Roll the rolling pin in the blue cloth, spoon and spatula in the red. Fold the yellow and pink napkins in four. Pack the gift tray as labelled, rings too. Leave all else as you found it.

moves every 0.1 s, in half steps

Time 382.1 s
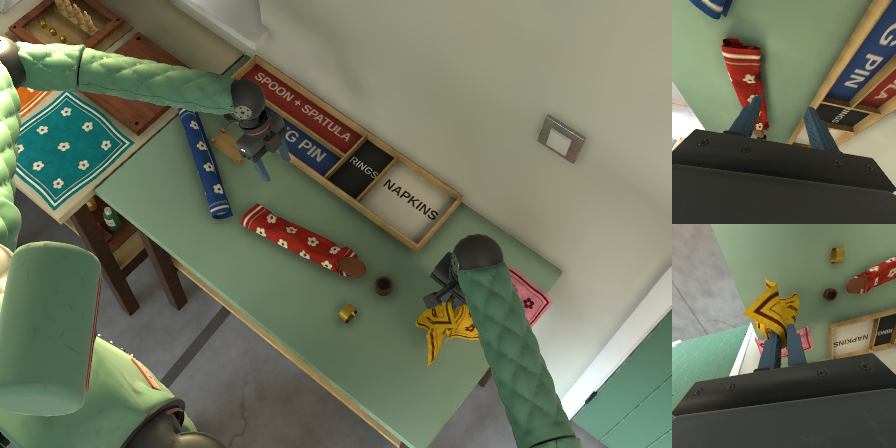C562 R559888410492600506423491563010e581824281 L469924507527594479564500577060e330844517

hold
hold
hold
hold
hold
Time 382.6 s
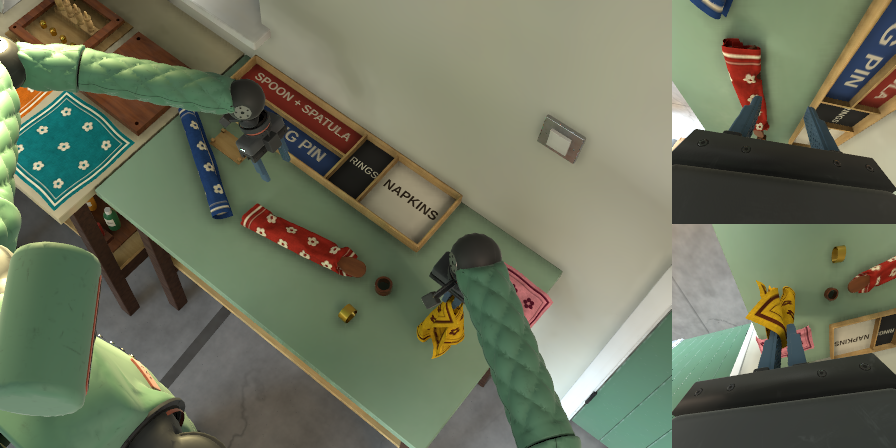C562 R559888410493600506423491563010e581823281 L469924507527594479564500577060e330844517

hold
R498498500 L498498500
hold
hold
hold
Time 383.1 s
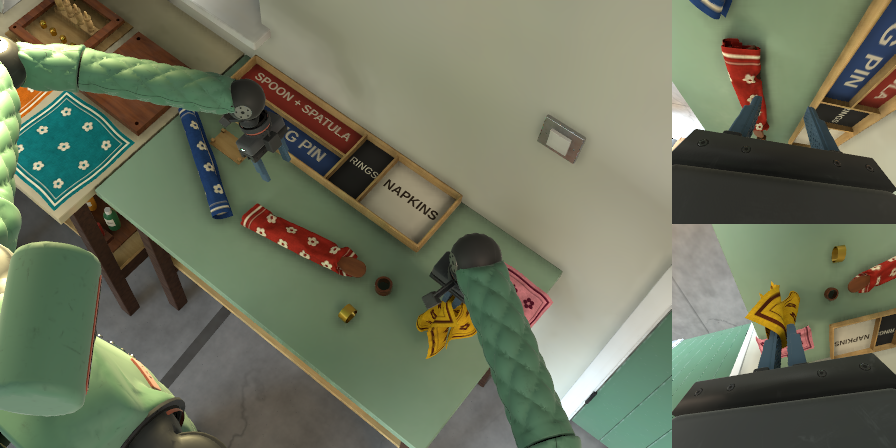C562 R559889410493600506423491563010e581823281 L469924507527594479564500577060e330844517

hold
hold
hold
hold
hold
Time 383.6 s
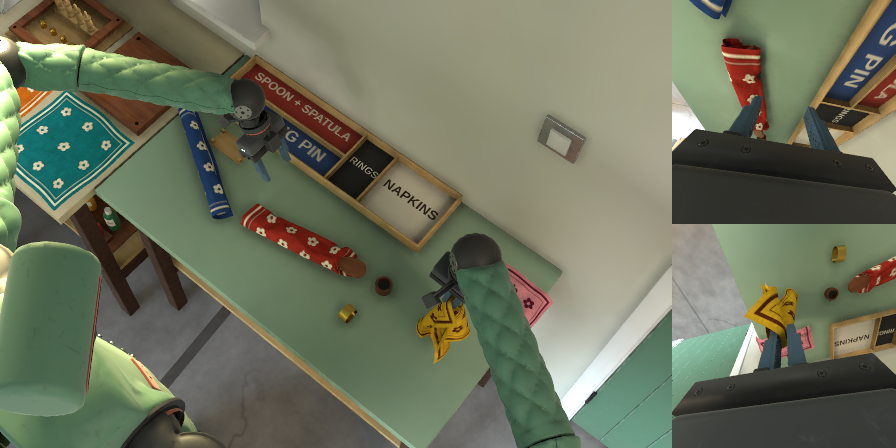C562 R559889410493600506423491563010e581823281 L469924507527594479564500577060e330844517

hold
hold
hold
hold
hold
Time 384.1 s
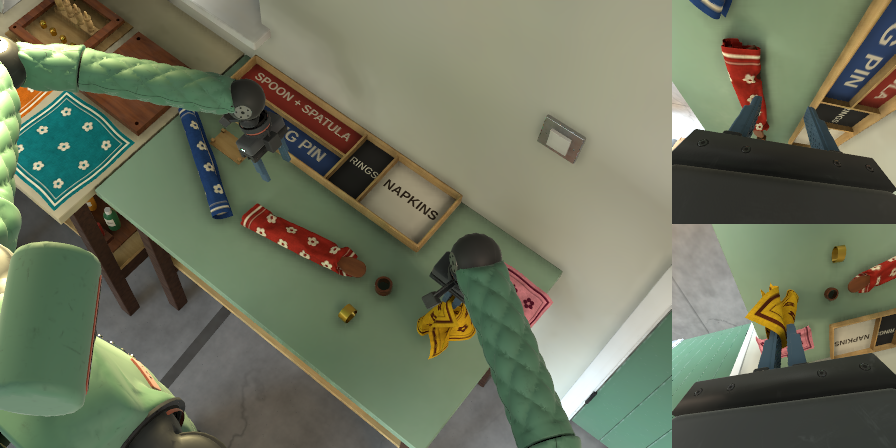C562 R559889410493600506423491563010e581823281 L469924507527594479564500577060e330844517

hold
hold
hold
hold
hold
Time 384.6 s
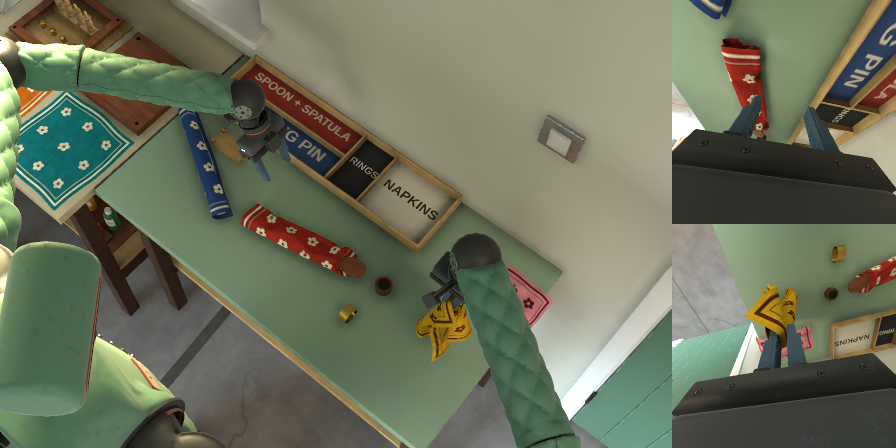C562 R559889410493600506423491563010e581823281 L469924507527594479564500577060e330844517

hold
hold
hold
hold
hold
